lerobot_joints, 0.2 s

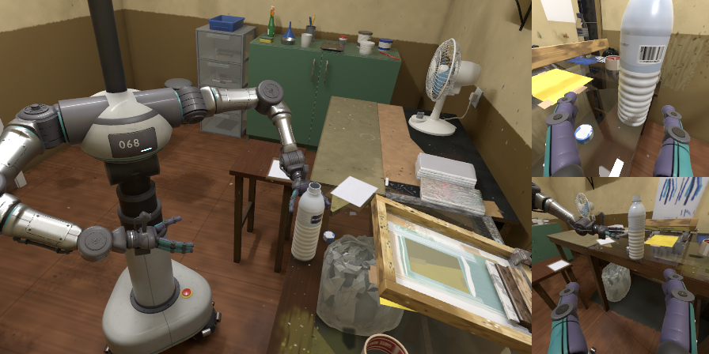R joints 87 35 67 94 24 -27 -36, 363 30 121, 9 98 -17, 100 -9 0, 83, tips 0 -50 96, 8 49 97, -8 49 97. L joints 137 84 5 98 72 -26 -79, 395 360 99, 93 -32 -21, -33 -94 -5, 83, tips 0 50 96, 8 -49 97, -8 -49 97. Torso joints 235. Camera 905 -120 641, -70 46 -55, 51 86 6
{"right_j1.pos": 86.6, "right_j2.pos": 34.9, "right_j3.pos": 67.2, "right_j4.pos": 94.5, "right_j5.pos": 23.6, "right_j6.pos": -26.9, "right_j7.pos": -35.7, "right_grip.pos": 100, "right_thumb_x.pos": 0.0, "right_thumb_y.pos": -49.9, "right_thumb_z.pos": 96.1, "right_index_x.pos": 7.6, "right_index_y.pos": 49.0, "right_index_z.pos": 96.9, "right_middle_x.pos": -7.6, "right_middle_y.pos": 49.0, "right_middle_z.pos": 96.9, "left_j1.pos": 137.4, "left_j2.pos": 83.5, "left_j3.pos": 5.5, "left_j4.pos": 98.2, "left_j5.pos": 72.4, "left_j6.pos": -26.3, "left_j7.pos": -78.9, "left_grip.pos": 100, "left_thumb_x.pos": 0.0, "left_thumb_y.pos": 50.0, "left_thumb_z.pos": 96.0, "left_index_x.pos": 7.6, "left_index_y.pos": -49.3, "left_index_z.pos": 96.7, "left_middle_x.pos": -7.6, "left_middle_y.pos": -49.3, "left_middle_z.pos": 96.7, "t1.pos": 234.7}

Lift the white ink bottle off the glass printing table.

{"right_j1.pos": 86.6, "right_j2.pos": 34.9, "right_j3.pos": 67.2, "right_j4.pos": 94.5, "right_j5.pos": 23.6, "right_j6.pos": -26.8, "right_j7.pos": -35.7, "right_grip.pos": 100, "right_thumb_x.pos": 0.0, "right_thumb_y.pos": -49.8, "right_thumb_z.pos": 96.1, "right_index_x.pos": 7.6, "right_index_y.pos": 49.0, "right_index_z.pos": 96.9, "right_middle_x.pos": -7.6, "right_middle_y.pos": 49.0, "right_middle_z.pos": 96.9, "left_j1.pos": 134.8, "left_j2.pos": 79.6, "left_j3.pos": 4.4, "left_j4.pos": 98.2, "left_j5.pos": 68.8, "left_j6.pos": -31.8, "left_j7.pos": -72.2, "left_grip.pos": 100, "left_thumb_x.pos": 0.0, "left_thumb_y.pos": 50.0, "left_thumb_z.pos": 96.0, "left_index_x.pos": 7.6, "left_index_y.pos": -49.4, "left_index_z.pos": 96.7, "left_middle_x.pos": -7.6, "left_middle_y.pos": -49.4, "left_middle_z.pos": 96.7, "t1.pos": 234.6}
